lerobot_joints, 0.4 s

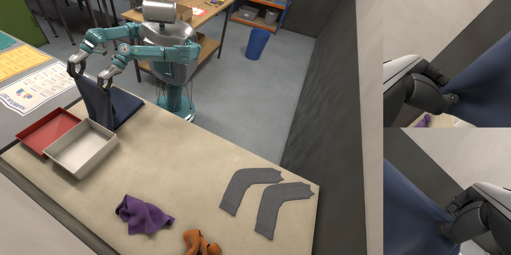R joints 110 23 -69 81 40 -76 53, 741 -117 1048, 40 1 -92, 92 0 40, 3, tips 16 40 123, 22 59 125, 5 59 126. L joints 132 20 -105 78 60 -61 71, 741 89 1048, 40 0 -92, -92 -1 -40, 2, tips 19 -41 123, 22 -59 126, 5 -57 125. Torso joints 153. Base. Camera 1140 789 1684, -56 -27 -79, -52 85 7
{"right_j1.pos": 109.8, "right_j2.pos": 23.3, "right_j3.pos": -68.5, "right_j4.pos": 80.7, "right_j5.pos": 40.3, "right_j6.pos": -76.1, "right_j7.pos": 53.3, "right_grip.pos": 4, "right_thumb_x.pos": 15.7, "right_thumb_y.pos": 40.3, "right_thumb_z.pos": 122.9, "right_index_x.pos": 21.5, "right_index_y.pos": 58.8, "right_index_z.pos": 125.2, "right_middle_x.pos": 5.3, "right_middle_y.pos": 58.5, "right_middle_z.pos": 125.8, "left_j1.pos": 132.4, "left_j2.pos": 19.8, "left_j3.pos": -104.6, "left_j4.pos": 77.9, "left_j5.pos": 59.6, "left_j6.pos": -60.6, "left_j7.pos": 70.8, "left_grip.pos": 2, "left_thumb_x.pos": 19.0, "left_thumb_y.pos": -41.0, "left_thumb_z.pos": 123.0, "left_index_x.pos": 22.2, "left_index_y.pos": -59.3, "left_index_z.pos": 125.8, "left_middle_x.pos": 5.5, "left_middle_y.pos": -56.6, "left_middle_z.pos": 125.1, "t1.pos": 152.8, "forward.pos": 0.0, "left.pos": 0.0, "turn_left.pos": 0.0}

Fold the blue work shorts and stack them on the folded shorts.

{"right_j1.pos": 107.9, "right_j2.pos": 27.5, "right_j3.pos": -70.5, "right_j4.pos": 91.5, "right_j5.pos": 37.4, "right_j6.pos": -78.4, "right_j7.pos": 59.7, "right_grip.pos": 0, "right_thumb_x.pos": 20.5, "right_thumb_y.pos": 75.6, "right_thumb_z.pos": 102.9, "right_index_x.pos": 19.8, "right_index_y.pos": 33.8, "right_index_z.pos": 113.0, "right_middle_x.pos": 5.1, "right_middle_y.pos": 44.5, "right_middle_z.pos": 118.9, "left_j1.pos": 132.5, "left_j2.pos": 23.7, "left_j3.pos": -105.7, "left_j4.pos": 89.4, "left_j5.pos": 52.8, "left_j6.pos": -63.4, "left_j7.pos": 79.9, "left_grip.pos": 0, "left_thumb_x.pos": 20.4, "left_thumb_y.pos": -75.6, "left_thumb_z.pos": 103.7, "left_index_x.pos": 19.4, "left_index_y.pos": -32.8, "left_index_z.pos": 112.9, "left_middle_x.pos": 4.8, "left_middle_y.pos": -44.0, "left_middle_z.pos": 118.3, "t1.pos": 153.0, "forward.pos": 0.0, "left.pos": 0.2, "turn_left.pos": 0.0}
